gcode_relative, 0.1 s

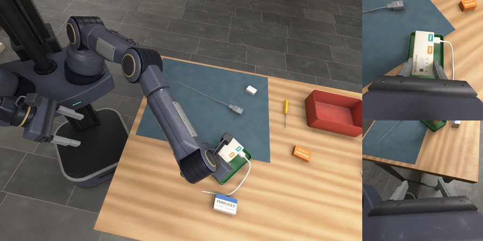R 404 54 150, 24 64 -73, 93 -37 -2, 80. L 659 428 48, -12 61 -79, 98 19 0, 52. Camera 800 150 708, -43 30 -85, 48 87 6

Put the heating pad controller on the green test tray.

T2 G91 G1 X0.2 Y0.5 Z-6.2 A0.0 B0.0 C0.0 S41.7
